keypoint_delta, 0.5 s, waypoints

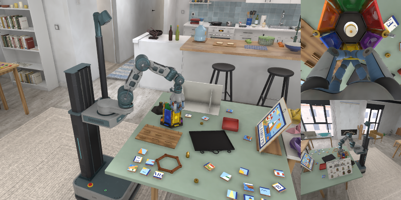R 196 862 1515, -1 100 2, 93 2 -35, 6, tips 0 -12 156, 12 0 156, 0 13 157, -13 0 156. Base. Camera 1801, 0 45 89, 100 0 0

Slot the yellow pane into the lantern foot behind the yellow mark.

R500503500492500503509500497t500495500i505500500m500505500r495500500 B500500500
